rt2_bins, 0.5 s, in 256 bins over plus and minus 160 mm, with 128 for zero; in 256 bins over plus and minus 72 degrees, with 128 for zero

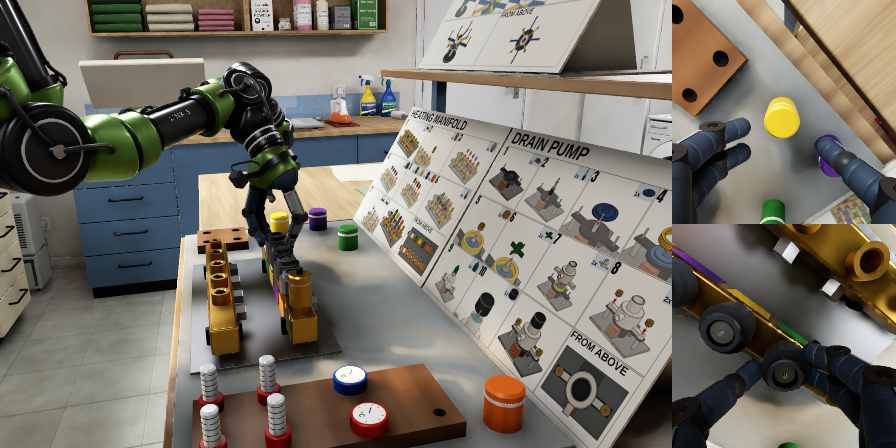R 510 94 92, 0 0 -100, -67 75 0, 32, tips 0 -26 145, 12 23 147, -12 24 147. L 554 360 107, 0 0 -100, 76 65 0, 54, tips 0 36 145, 12 -35 146, -12 -35 146. Base. Camera 404 -755 377, 23 93 -30, 97 -25 -2

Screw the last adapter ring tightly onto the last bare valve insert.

0 128 129 128 128 128 233 179 128 127 128 128 132 128 128 131 128 128 128 128 128 128 128 146 128 128 128 128 128 128 128 128 128 128 128 128
